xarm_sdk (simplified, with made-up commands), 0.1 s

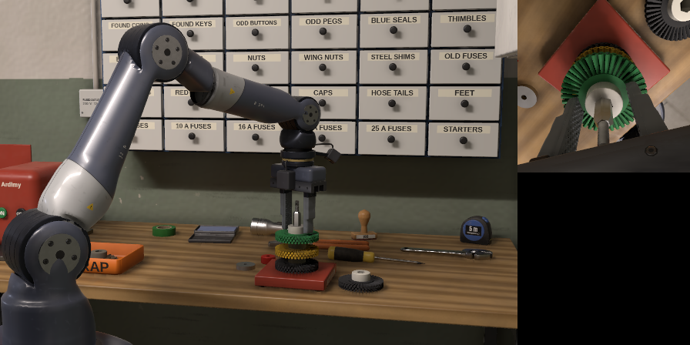R 516 -239 115, 0 0 -100, -33 -94 0, 47. Camera -778 -781 406, 89 43 -13, 44 -90 0
arm.set_servo_cartesian([516.5, -239.5, 115.2, -179.9, 0.2, -19.4])
arm.set_gripper_position(363)

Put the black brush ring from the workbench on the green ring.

arm.set_servo_cartesian([516.8, -238.7, 115.6, -179.8, 0.2, -19.4])
arm.set_gripper_position(386)
